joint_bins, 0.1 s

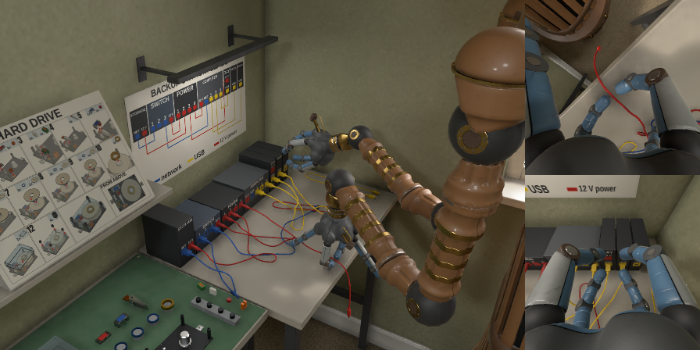R joints 103 -20 -79 112 15 -53 97, 763 -307 169, 89 0 -45, -32 -70 -63, 42, tips 0 -31 179, 31 0 179, 0 31 179, -31 0 179. L joints -12 0 -22 110 0 -110 -56, 449 -9 6, -1 0 -100, 1 100 0, 20, tips 0 20 163, 144 0 159, 0 -20 163, -145 0 159. Torso joints 457. Base. Camera -12 1165 1011, 45 -74 -49, -85 -52 0

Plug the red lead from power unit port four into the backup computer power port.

128 128 128 128 128 128 128 55 128 128 128 128 128 128 128 128 128 128 128 128 128 128 128 128 128 129 128 19 128 126 128 128 128 128 128 130 128 128 128 128 128 128 128 128
